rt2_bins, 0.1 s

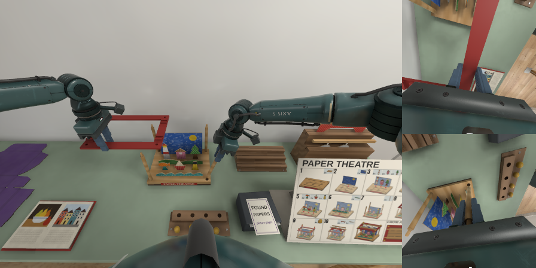R 493 -63 176, 0 26 -96, -100 -1 0, 13. L 495 331 243, 0 1 -100, -100 -1 0, 29. Base. Head 0 41. Camera 113 0 625, 75 0 -66, 0 -100 0

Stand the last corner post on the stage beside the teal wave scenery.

0 128 130 123 128 128 128 255 128 128 128 128 128 128 255 128 128 128 128 128
